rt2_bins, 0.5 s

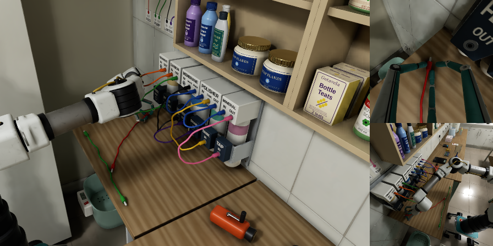R 719 197 13, 58 23 -78, 25 -96 -10, 21, tips 0 -20 200, 17 10 199, -8 7 196. Base. Camera 126 -898 780, 51 67 -54, 82 -57 8

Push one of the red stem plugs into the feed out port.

0 128 128 126 128 128 128 201 128 155 116 96 109 110 157 108 112 128 128 128
